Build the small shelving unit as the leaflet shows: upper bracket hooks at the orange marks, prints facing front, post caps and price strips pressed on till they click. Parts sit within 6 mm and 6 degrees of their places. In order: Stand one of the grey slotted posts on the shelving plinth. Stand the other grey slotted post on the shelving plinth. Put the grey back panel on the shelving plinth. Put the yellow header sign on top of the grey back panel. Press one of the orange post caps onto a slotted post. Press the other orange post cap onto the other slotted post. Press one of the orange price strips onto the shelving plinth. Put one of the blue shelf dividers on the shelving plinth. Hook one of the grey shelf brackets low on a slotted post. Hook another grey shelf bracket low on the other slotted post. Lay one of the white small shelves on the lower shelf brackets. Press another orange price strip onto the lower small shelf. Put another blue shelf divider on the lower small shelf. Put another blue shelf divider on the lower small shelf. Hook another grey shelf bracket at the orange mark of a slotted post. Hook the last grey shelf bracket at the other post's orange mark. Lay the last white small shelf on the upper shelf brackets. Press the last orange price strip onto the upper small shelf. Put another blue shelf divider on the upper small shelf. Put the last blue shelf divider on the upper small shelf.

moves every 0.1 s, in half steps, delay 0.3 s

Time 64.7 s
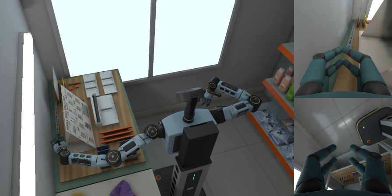C547 R626891610486599502478499402030t519477631i519524631m481523631r481476631e693839561 L358883513451533581586500551000t519505630i519492631m481494630r481507630e461859464

L487498547
L492498532
R504500498 L496498517
hold
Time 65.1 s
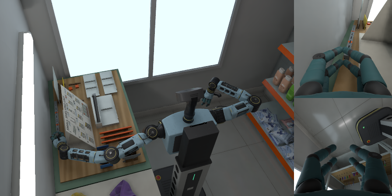C547 R625891610486599502478499402030t519477631i519524631m481523631r481476631e693839561 L355883522451532581586500551000t519505630i519492631m481494630r481507630e457858469

hold
Li500503499
R502500499
L500498506e500508504
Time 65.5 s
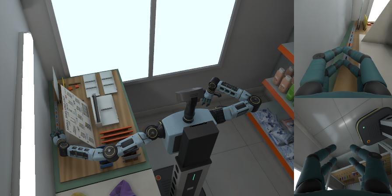C547 R626891610486599502478499402030t519477631i519524631m481523631r481476631e693839561 L354883526451532581586500551000t519505630i519492631m481494630r481507630e456858472

L497500519e494512516
L493502529
L489504535
L491506530
L493508520e490502524
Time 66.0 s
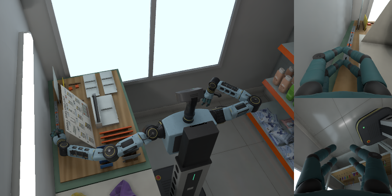C547 R626891610487599502478499402030t519477631i519524631m481523631r481476631e693839561 L353883528451532581586501551000t519505630i519492631m481494630r481507630e456859472

L498510510500500500500e494508518
L499512503
L502510499
L503506497
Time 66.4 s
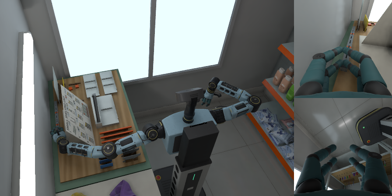C547 R626891611487599502479499402030t519477631i519524631m481523631r481476631e693839561 L351885533451532581586500551000t519505630i519492631m481494630r481507630e454859477

L505506487i500503498
L508506473
L512506460499500498500
L516504450
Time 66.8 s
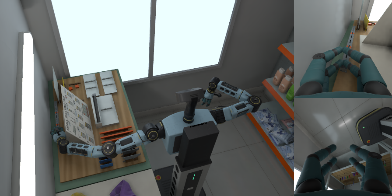C547 R626891610486599502479499402030t519477631i519524631m481523631r481476631e693839561 L351886533451532581586500551000t519505630i519492631m481494630r481507630e453860479

L515504444
L517504441
L516498446
L518496449
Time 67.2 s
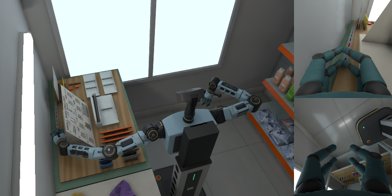C547 R626891611486599502478499402030t519477631i519524631m481523631r481476631e693839561 L353886529452532581586500551000t519505630i519492630m481494630r481507630e455861475

L515496459
L508498473
hold
hold
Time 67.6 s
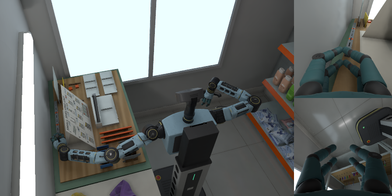C547 R626891610486599502479499402030t519477631i519524631m481523631r481476631e693840561 L355887520452533581586500551000t519505630i519492630m481494630r481507630e458862470

hold
hold
L499500513
L494500528498502501500
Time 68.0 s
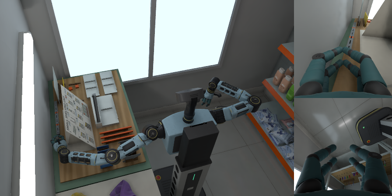C547 R626891610486599502479499402030t519477631i519524631m481523631r481476631e693840561 L356887517452533581586500551000t519505630i519492630m481494630r481507630e459863468

L490502539
L488500540497502499500
L492500527t500503500i500499500m500498500r500502500
Lt500513501i500490501m500490501r500510501
Lt500518501i500484501m500484501r500515501
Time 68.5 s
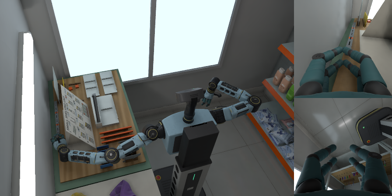C547 R626891610486599502478499402030t519477631i519524631m481523631r481476631e693839561 L355887520452533581586500550000t519505630i519492630m481494630r481507630e457862471

Lm500485501r500514501
Li500491500
Lm500496500r500504500
Li500499500
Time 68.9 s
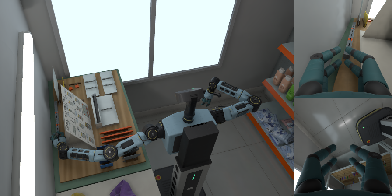C547 R626891611486599502479499402030t519477631i519524631m481523631r481476631e693839561 L354888524453534581587500550014t519516631i519485631m481487631r481514631e456861473

L503498501t500499500
L499500509i500501500
L497500519
L495502524t500499500r500499500
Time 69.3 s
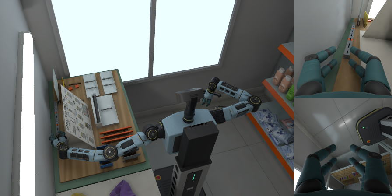C547 R626891610486599502478499402030t519477631i519524631m481523631r481476631e693839561 L354888524453534581587500550031t519524631i519477631m481477631r481523631e456861473

L494502526i500501500
L494500526
L494498528
L494500528
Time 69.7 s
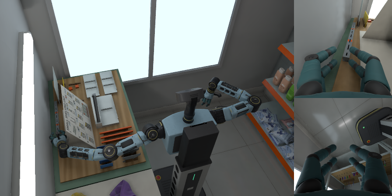C547 R626891610486599502478499402030t519477631i519524631m481523631r481476631e693839561 L353888527453534581587500550029t519522631i519477631m481477631r481522631e455861475

L494500526
hold
L499498507
hold
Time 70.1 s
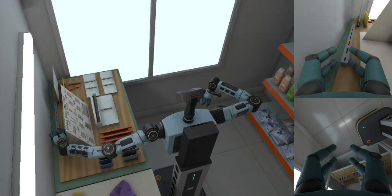C547 R626891610486599502478499402030t519477631i519524631m481523631r481476631e693839561 L352889532453534581587500550028t519522631i519478631m481477631r481522631e454860478

Lt500495500i500505500m500506500r500495500
hold
L502498499t500495500i500505500r500495500
Lt500495500i500505500m500506500r500500499
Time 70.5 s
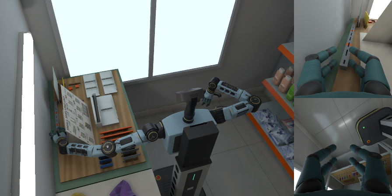C547 R626891611486599502479499402030t519477631i519524631m481523631r481476631e693839561 L351889533453534581587500550028t519522631i519478631m481478631r481522631e453860480

Lt500495500i500505500m500506500r500501500
Lt500495500i500505500m500501500
Lt500495500i500505500
Lt500495500i500505500m500499499
